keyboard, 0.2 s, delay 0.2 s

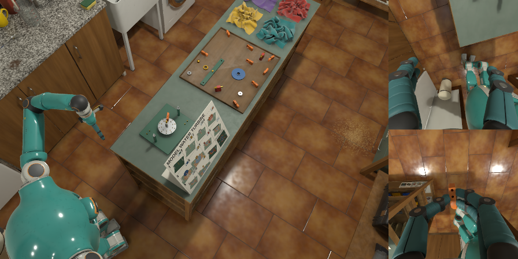R -43 1426 -81, 1 100 0, -54 0 -84, 7, tips 0 -13 145, 12 11 147, -12 11 146. L -469 1290 608, -1 100 0, 61 0 -79, 126, tips 0 75 145, 12 -74 147, -12 -74 147. Base. Camera 1520, 2 91 42, 100 -2 0

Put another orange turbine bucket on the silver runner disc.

R> x7 B -6 30 -2.7
